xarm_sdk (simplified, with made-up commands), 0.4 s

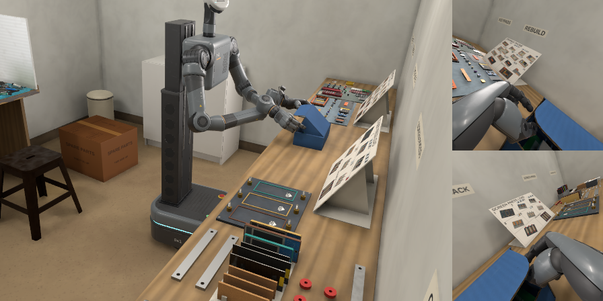R 604 -144 915, 85 26 -45, 30 -95 3, 0, tips 17 37 124, 24 54 125, 6 45 63, -14 43 56. L 610 66 920, 76 -51 -39, -58 -81 -8, 11, tips 17 -27 123, 25 -65 125, 6 -44 75, -13 -40 66. Base. Camera 802 -1877 1574, -28 86 -43, 94 34 7
right.set_servo_cartesian([603.7, -144.0, 914.9, 175.9, -63.0, 21.3])
right.set_gripper_position(0)
right.move_thumb(17.4, 36.7, 123.8)
right.move_index(24.1, 53.9, 125.3)
right.move_middle(5.6, 45.1, 62.9)
right.move_ring(-13.6, 43.0, 56.1)
left.set_servo_cartesian([609.8, 65.7, 919.8, -169.1, -66.6, -45.7])
left.set_gripper_position(94)
left.move_thumb(17.1, -27.3, 123.4)
left.move_index(25.1, -65.0, 125.1)
left.move_middle(5.6, -43.8, 74.7)
left.move_ring(-13.1, -40.1, 66.3)
base.move(0.0, 0.0, 0.0)

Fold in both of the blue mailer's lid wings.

right.set_servo_cartesian([603.2, -142.7, 913.9, 177.6, -61.7, 17.2])
right.move_thumb(19.3, 45.5, 121.3)
right.move_index(23.3, 43.5, 121.1)
right.move_middle(5.6, 45.1, 62.8)
right.move_ring(-13.4, 43.1, 56.2)
left.set_servo_cartesian([591.6, 97.4, 937.2, -169.3, -66.2, -46.0])
left.move_thumb(17.1, -26.0, 123.4)
left.move_index(25.8, -67.2, 125.2)
left.move_middle(5.6, -43.9, 74.6)
left.move_ring(-13.4, -40.0, 65.9)
